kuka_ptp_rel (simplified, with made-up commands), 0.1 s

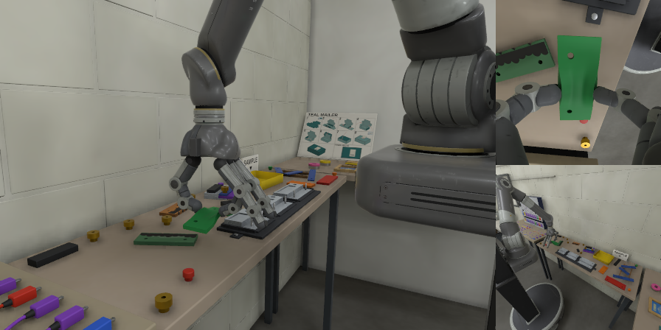R joints -71 33 -56 128 31 48 139, 439 154 880, -1 0 -100, -98 -22 1, 38, tips 0 -33 158, 30 115 165, 0 29 161, -30 115 165. Torso joints 737. Base. Camera 27 648 1085, 54 -82 -17, -84 -55 1

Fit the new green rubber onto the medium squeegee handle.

PTP_REL {A1 3.00, A2 -0.82, A3 -0.54, A4 1.32, A5 0.04, A6 -0.91, A7 -3.00}
GRIP(36.4)
SET_index({index_x 0.0, index_y 1.0, index_z -0.5})
SET_ring({ring_x 0.0, ring_y 1.8, ring_z -1.3})
